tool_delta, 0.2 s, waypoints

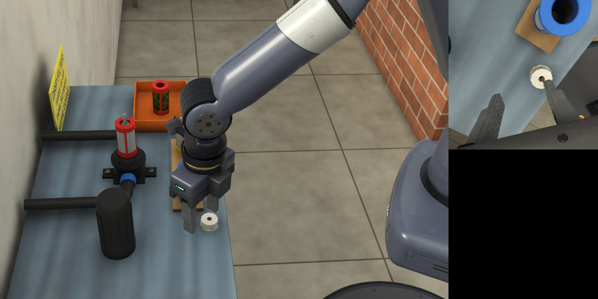R -8 696 638, -1 100 0, 60 1 80, 52. Camera 1569, 3 65 76, 100 -4 0

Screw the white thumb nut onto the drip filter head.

R502526504500500500500
